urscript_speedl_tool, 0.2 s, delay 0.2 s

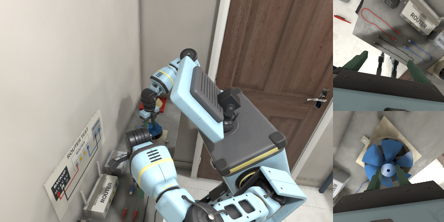R -62 836 1033, 1 100 0, 71 -1 70, 39. L -69 683 515, 0 100 0, -20 0 98, 110. Base. Camera 946, 3 57 82, 100 -5 0

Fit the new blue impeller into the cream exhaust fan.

speedl(in_tool([-0.011, -0.001, 0.016, 0.01, 0.02, 0.04]), a=5) # right
rq_move(184) # right
speedl(in_tool([0.000, 0.000, 0.000, 0.00, 0.00, 0.00]), a=5) # left
rq_move(0) # left
set_base([0.000, 0.000, 0.00])
